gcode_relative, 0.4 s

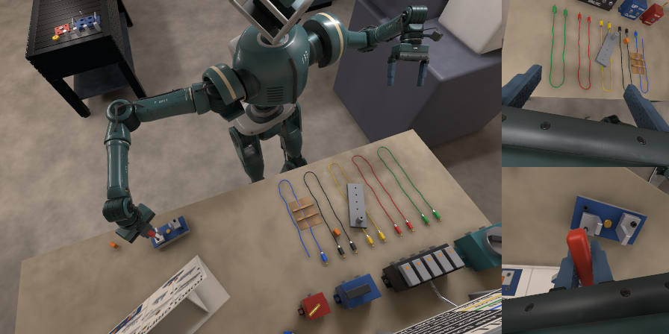R 216 -662 141, 1 -1 -100, -40 91 -1, 16. L 343 339 321, 58 -45 -68, -42 -88 23, 110. Base. Camera 667 -466 1025, -45 22 -87, 56 83 -7

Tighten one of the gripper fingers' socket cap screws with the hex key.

T1 G91 G1 X0.1 Y0.6 Z-0.2 A0.4 B-0.1 C-29.5 S0.2
